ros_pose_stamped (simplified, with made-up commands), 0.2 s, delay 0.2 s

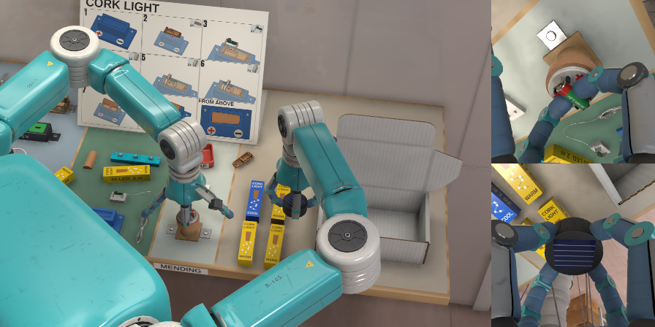R 514 -94 129, 1 1 -100, -71 -70 -1, 39, tips 0 -26 121, 27 0 122, 0 26 122, -26 0 121. L 382 73 53, 1 0 -100, -70 -71 -1, 6, tips 0 9 111, 85 0 118, 0 -10 111, -85 0 118. Base. Camera -279 -766 1320, 48 49 -72, 72 -69 1
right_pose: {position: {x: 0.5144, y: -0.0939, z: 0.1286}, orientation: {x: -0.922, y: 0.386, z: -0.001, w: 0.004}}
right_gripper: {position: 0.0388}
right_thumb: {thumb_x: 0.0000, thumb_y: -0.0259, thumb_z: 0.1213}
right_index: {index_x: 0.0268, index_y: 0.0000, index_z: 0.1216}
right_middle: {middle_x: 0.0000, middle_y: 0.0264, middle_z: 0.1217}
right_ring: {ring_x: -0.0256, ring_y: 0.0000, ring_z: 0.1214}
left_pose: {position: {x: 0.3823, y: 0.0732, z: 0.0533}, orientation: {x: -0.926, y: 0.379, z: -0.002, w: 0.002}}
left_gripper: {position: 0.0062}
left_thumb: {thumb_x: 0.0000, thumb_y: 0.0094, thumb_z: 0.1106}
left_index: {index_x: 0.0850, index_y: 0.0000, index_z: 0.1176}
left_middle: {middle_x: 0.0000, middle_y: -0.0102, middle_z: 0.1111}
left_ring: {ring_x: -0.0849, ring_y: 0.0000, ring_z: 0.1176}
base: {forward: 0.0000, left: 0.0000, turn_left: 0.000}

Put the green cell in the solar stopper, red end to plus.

right_pose: {position: {x: 0.5145, y: -0.0938, z: 0.1285}, orientation: {x: -0.922, y: 0.386, z: -0.001, w: 0.003}}
right_gripper: {position: 0.0242}
right_thumb: {thumb_x: 0.0000, thumb_y: 0.0050, thumb_z: 0.1006}
right_index: {index_x: -0.0171, index_y: -0.0030, index_z: 0.0877}
right_middle: {middle_x: 0.0040, middle_y: -0.0146, middle_z: 0.0917}
right_ring: {ring_x: 0.0114, ring_y: -0.0040, ring_z: 0.0974}
left_pose: {position: {x: 0.3825, y: 0.0733, z: 0.0529}, orientation: {x: -0.925, y: 0.379, z: -0.002, w: 0.003}}
left_gripper: {position: 0.0199}
left_thumb: {thumb_x: 0.0000, thumb_y: 0.0166, thumb_z: 0.1106}
left_index: {index_x: 0.0890, index_y: 0.0000, index_z: 0.1146}
left_middle: {middle_x: 0.0000, middle_y: -0.0172, middle_z: 0.1110}
left_ring: {ring_x: -0.0889, ring_y: 0.0000, ring_z: 0.1146}
base: {forward: -0.0003, left: 0.0000, turn_left: 0.000}
